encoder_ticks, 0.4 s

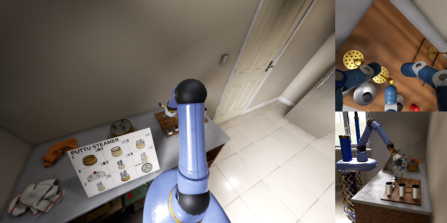R joints 21 30 3 111 -10 5 72, 602 -178 152, 53 -17 -83, 7 -97 24, 32, tips 0 -24 146, 20 12 146, -21 12 146. Torso joints 595. Base. Camera 15 116 786, 66 -31 -68, -42 -91 0
2287,2387,2084,3313,1940,2110,2871,32,0,-24,146,20,12,146,-21,12,146,595,0,0,2048

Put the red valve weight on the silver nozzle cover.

2324,2421,2061,3254,1953,2176,2906,32,0,-24,146,20,12,146,-21,12,146,595,0,0,2048
